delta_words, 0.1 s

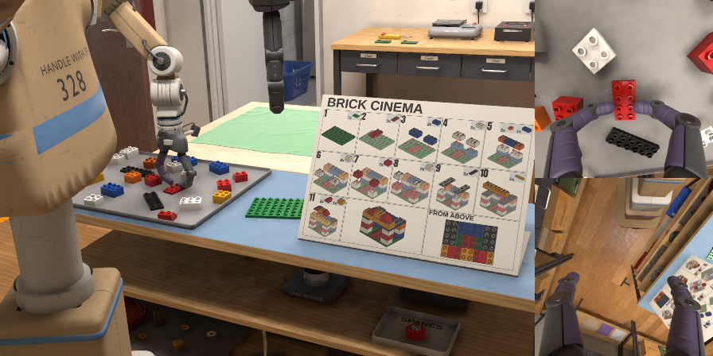R -1 184 801, 0 100 0, -2 0 100, 126, tips 0 -74 146, 0 74 147. L -252 582 1500, -1 100 0, 77 0 -64, 23, tips 0 20 130, 0 -19 131. Base. Camera 594, -2 36 93, 100 5 0

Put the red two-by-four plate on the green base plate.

R right 0 tipaway 0 L left 1 down 3 tipaway 0t500500501i500500500 B500500500
